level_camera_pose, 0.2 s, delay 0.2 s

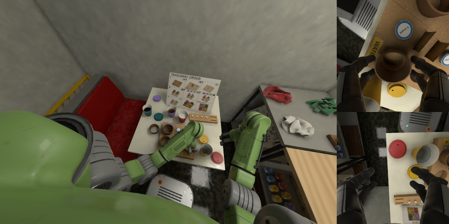R 378 672 243, 0 100 0, -98 0 18, 81, tips 19 -49 146, 18 49 146, -18 49 147, -18 -49 147. L 136 780 263, 0 100 0, -32 0 95, 78, tips 19 47 147, 18 -47 147, -18 -47 146, -18 48 147. Base. Camera 848, 0 82 58, 100 0 0
R595668311500600500402500518081t500500500i500500500m500500500r500500500 L534695316500600500468500595078t500500500i500500500m500500500r500500500 B500500500

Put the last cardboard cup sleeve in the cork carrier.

R595668311500600500402500518082 L533690316500600500468500595083t500504500i500497500m500497500r500503500
